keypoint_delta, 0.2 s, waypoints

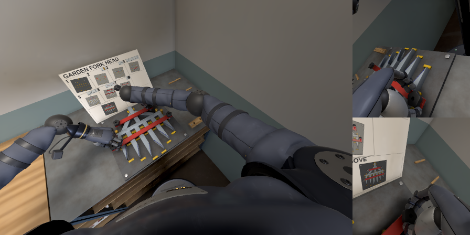R -170 563 472, 0 100 1, 50 0 86, 24, tips 13 26 124, 24 64 125, 5 66 126, -10 42 56, -22 42 51. L -313 559 206, 0 100 0, -100 0 -6, 38, tips 15 -20 124, 24 -73 126, 7 -73 125, -10 -40 66, -21 -39 60. Base. Head -14 56. Camera 1476, 0 83 56, 100 0 0

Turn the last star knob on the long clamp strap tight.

R502499500507500513492500486t514528490i497487495m500482492r499501500l500500500 L501500500504500500495500500t500500500i500500500r500500499l500500500 B500500500
